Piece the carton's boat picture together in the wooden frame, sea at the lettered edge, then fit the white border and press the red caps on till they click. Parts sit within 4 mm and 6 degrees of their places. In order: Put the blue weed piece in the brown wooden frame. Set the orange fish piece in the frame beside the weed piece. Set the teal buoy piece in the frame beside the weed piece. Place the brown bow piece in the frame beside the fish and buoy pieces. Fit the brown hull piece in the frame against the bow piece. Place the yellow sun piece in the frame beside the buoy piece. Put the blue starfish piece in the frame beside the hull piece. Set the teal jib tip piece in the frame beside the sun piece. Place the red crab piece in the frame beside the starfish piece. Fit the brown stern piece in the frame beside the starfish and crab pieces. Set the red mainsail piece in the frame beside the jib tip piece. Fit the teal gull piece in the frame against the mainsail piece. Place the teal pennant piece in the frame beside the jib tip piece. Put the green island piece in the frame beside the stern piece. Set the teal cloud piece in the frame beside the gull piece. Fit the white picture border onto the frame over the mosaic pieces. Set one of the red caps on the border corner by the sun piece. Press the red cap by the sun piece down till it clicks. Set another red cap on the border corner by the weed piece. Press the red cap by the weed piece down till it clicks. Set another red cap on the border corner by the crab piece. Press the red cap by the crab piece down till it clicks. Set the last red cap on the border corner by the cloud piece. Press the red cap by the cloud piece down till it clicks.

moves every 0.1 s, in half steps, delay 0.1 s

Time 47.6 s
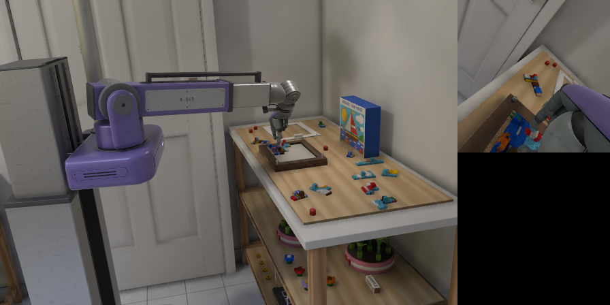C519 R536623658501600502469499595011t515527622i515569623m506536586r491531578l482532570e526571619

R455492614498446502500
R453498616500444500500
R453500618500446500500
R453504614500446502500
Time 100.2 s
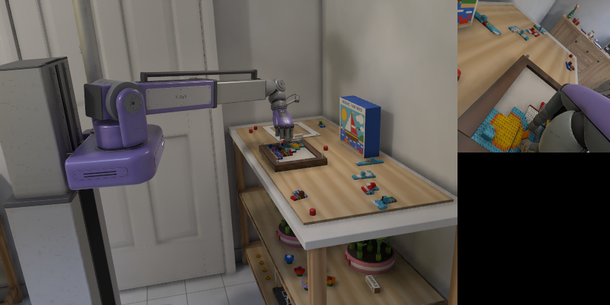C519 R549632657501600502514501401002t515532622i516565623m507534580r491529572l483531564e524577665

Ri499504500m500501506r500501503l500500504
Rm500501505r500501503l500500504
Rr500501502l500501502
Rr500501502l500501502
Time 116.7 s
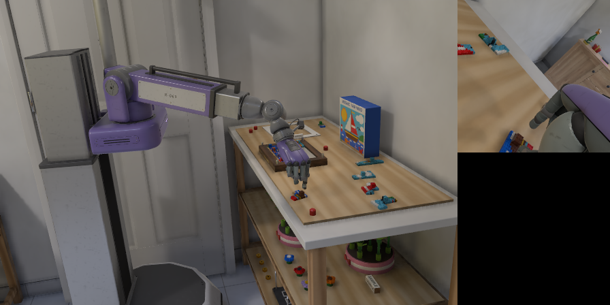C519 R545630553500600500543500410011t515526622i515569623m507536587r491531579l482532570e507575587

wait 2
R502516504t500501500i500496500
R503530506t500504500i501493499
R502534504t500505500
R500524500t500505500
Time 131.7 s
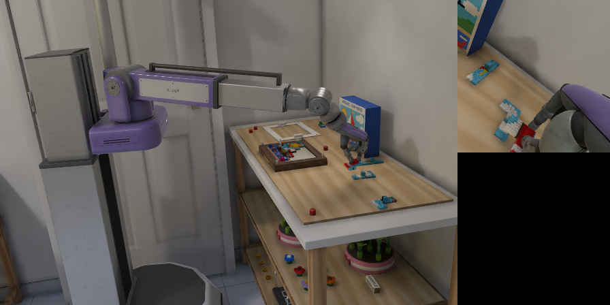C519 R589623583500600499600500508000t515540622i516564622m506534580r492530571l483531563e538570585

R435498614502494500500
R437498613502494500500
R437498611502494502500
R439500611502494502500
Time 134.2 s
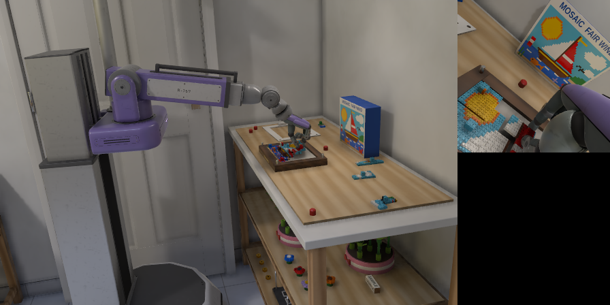C519 R558629640498600499598502518000t515540622i516564622m506534580r492530571l483531563e508574632

R500510500
R500510498
R498508500
R494506501
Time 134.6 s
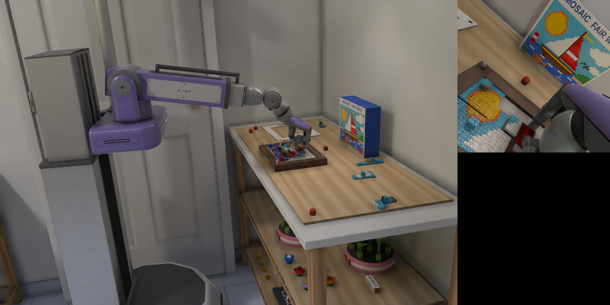C519 R558631640497600499598503518000t515540622i516564622m506534580r492530571l483531563e508575632

R490502503
hold
R496498502
hold
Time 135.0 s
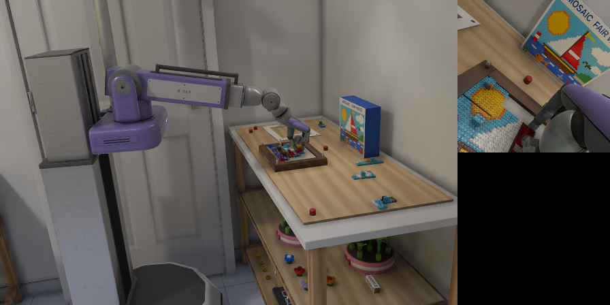C519 R557632641497600499598503518000t515540622i516564622m506534580r492530571l483531563e507576632

hold
hold
Rt500503499i500498500r500500499
Rt499500500i500501500m500500501r501500500
Rt500499500m500500501r499500500
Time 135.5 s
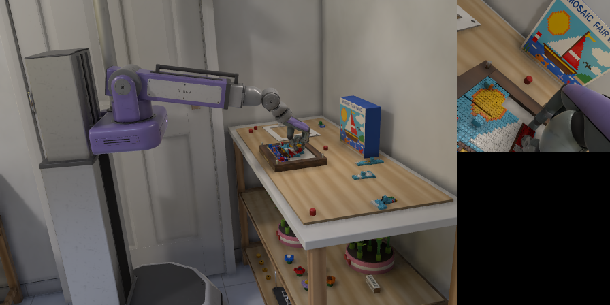C519 R557632641497600499598503518000t515540622i515565623m506534580r493530571l483531563e507576632

Rt500499500m500500499r499500500
Rt500499500i500501500m500500499
Rt500498500i500502500
Rt500495500i500505500l500500501
Rt500491500i500507501m500501503r500501503l500500502
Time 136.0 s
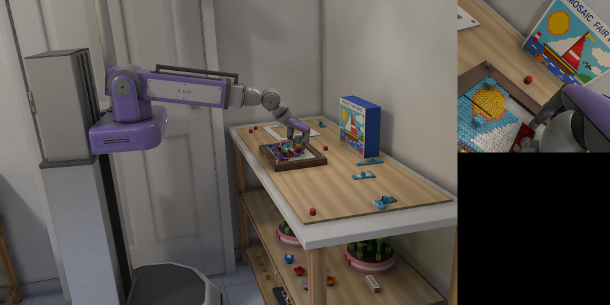C519 R557632641497600499598503518000t515538622i516566622m506535580r492530571l483531563e507576632

Rt500489500m500501505l500501504
Rm500501505r500501503
Rm500501504r499501503l500501504
Ri500499500
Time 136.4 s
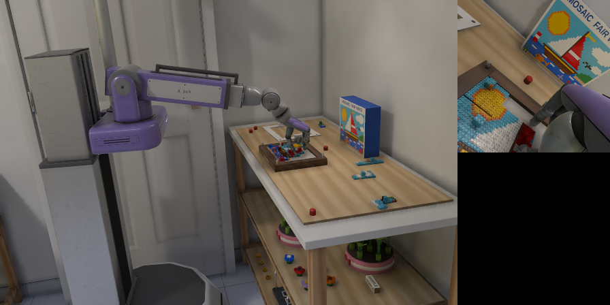C519 R557632641497600499598503518013t515526622i516573623m506536586r491531576l482532568e507576632

Ri500498500r500500502
Ri499498500m500500501r500500501l500501502
Ri499497500
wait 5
R500482498
R501468492500502500500
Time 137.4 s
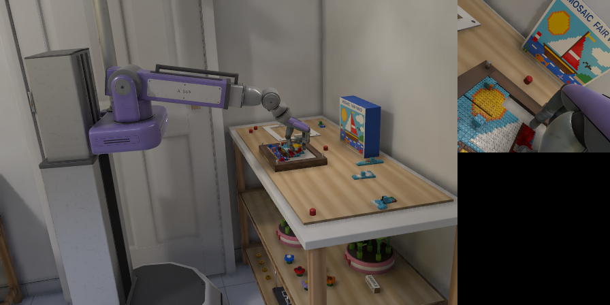C519 R557632641497600499598503518011t515526622i515569623m506536587r491531578l482532570e507575632

R513456467500514500500
R528454434500526500500
R541466403500538500500
R549482384500546498500
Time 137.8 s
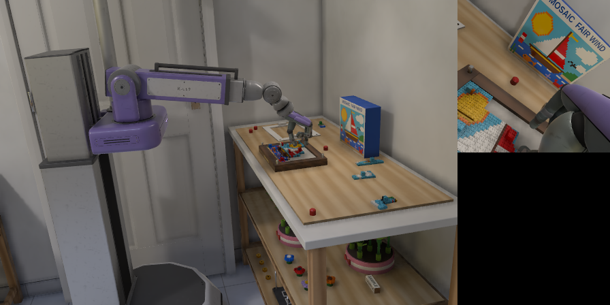C519 R561624633497600499600503506011t515526622i515569623m506536587r491531578l482532570e511569627

R554494374498550498500
R556498371498552498500
R556498373498552500500
R554500372498552498500
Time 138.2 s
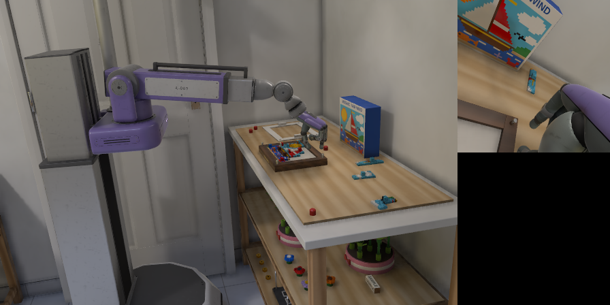C519 R571623609497600501596503473011t515526622i515569623m506536587r491531578l482532570e522569614

R554498374498550498500
R554500372498550498500
R556500373496550498500
R554500372496552500500
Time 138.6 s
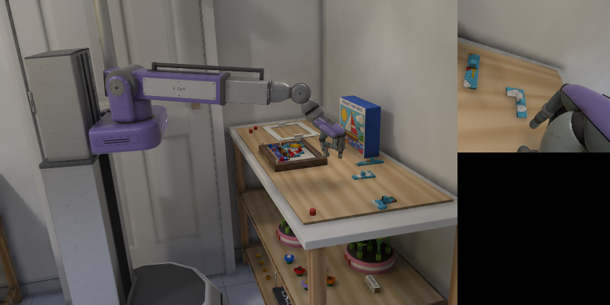C519 R582623584498600502582503442011t515526622i515569623m506536587r491531578l482532570e535569600

R554498374496552500500
R554498374498552498500
R556500373498552498500
R556504375498552498500
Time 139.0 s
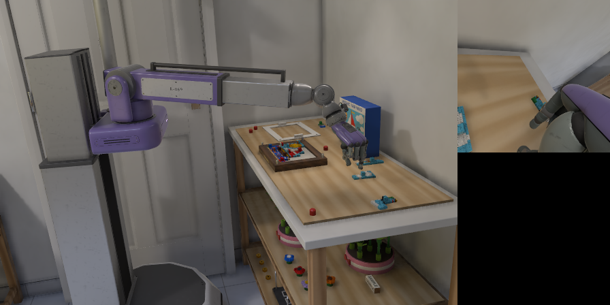C519 R592623559499600501557502418011t515526622i515569623m506536587r491531578l482532570e552569584

R551516384496546500500
R541528401496540500500
R526534434498526500500
R513532467498514500500
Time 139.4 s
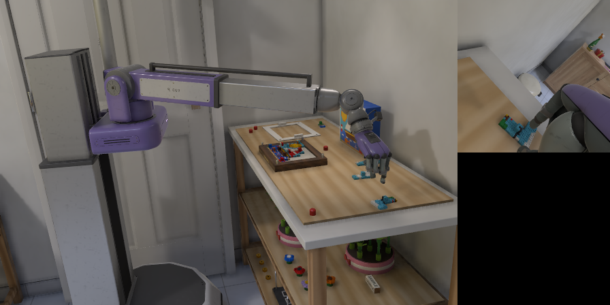C519 R601625539499600501532501405011t515526622i515569623m506536587r491531578l482532570e565572573

R503520490
hold
hold
hold
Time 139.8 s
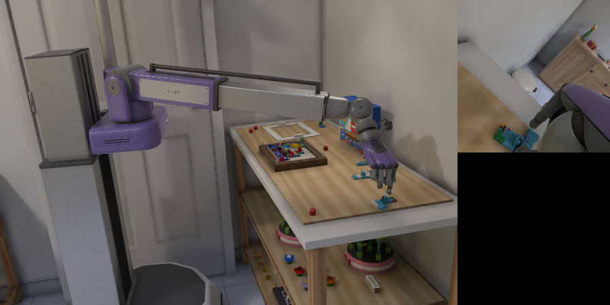C519 R603630535499600500526500404011t515526622i515569623m506536587r491531578l482532570e568577570

hold
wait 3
R500514504t500504500i501495500
R501528506t500505500i501493499
R502532504t500505500
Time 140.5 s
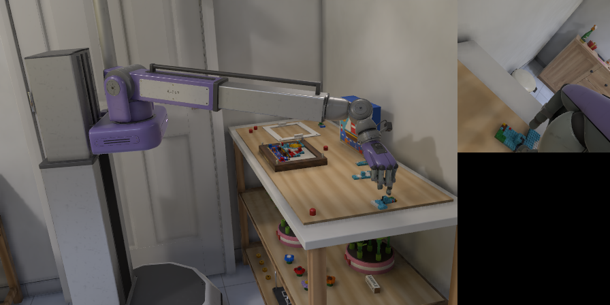C519 R603633536499600500527500404006t515529622i516565623m506536587r491531578l482532570e569579570

R500522502t500505500
R498510500t500505500i500503501
R498504500t500505500i499507501
R498500500t500504500
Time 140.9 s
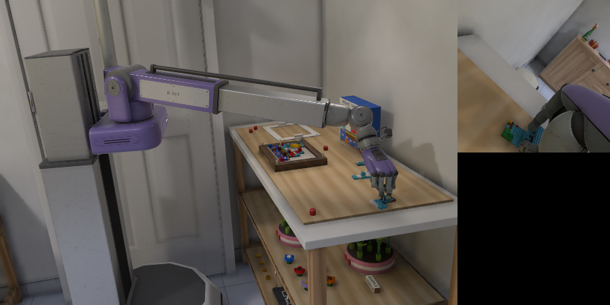C519 R603636536499600500527500404001t515534622i516564623m506536587r491531578l482532570e569582570

Rt500505500
Rt500505500i500501500
Rt500505500
Rt499505500
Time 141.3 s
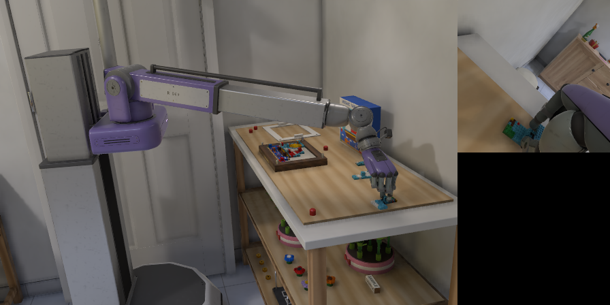C519 R603637536499600500527500404000t516539623i515569623m506537587r491531578l482532570e569582570

Rt499501499i500498500
Rt500504497i501494499m500499497r500499497l501499499
Rt499504499i500498500m500499500r500499500l500500501
Ri500497500r500500501
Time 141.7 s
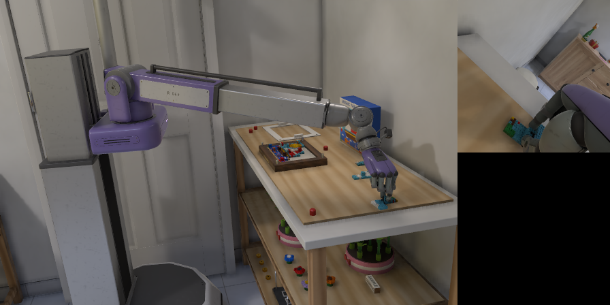C519 R603637536499600500527500404000t516541622i516566623m506537586r491531577l482532569e569582570

Rt500502499i500499500m500499500r500500499l500500501
Rt500503498i500498500m500498496r500499497l501500497
R498490500t500506497i501496499r500499496l502499496
R498476502t500506498m500498496r500499496l502499496
